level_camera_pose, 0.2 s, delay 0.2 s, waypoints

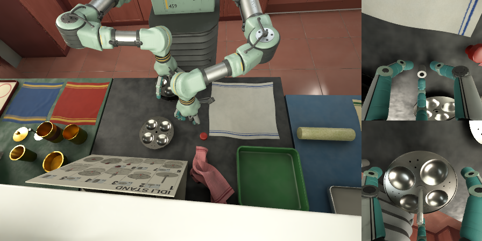R -131 680 537, 0 100 0, -100 0 2, 142, tips 0 -91 142, 79 45 141, -79 45 141. L -44 734 376, 0 100 0, 58 0 -82, 41, tips 0 28 146, 25 -14 146, -25 -15 146. Base. Camera 751, -11 89 44, 99 12 0
R467670384500600500400500502142t500500500i500500500m500500500 L489683344500600500558500418041t500500500i500500500m500500500 B500500500

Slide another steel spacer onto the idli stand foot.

R467670384500600500400500501142 L489683344500600500558500418024t500490500i491504500m507504500
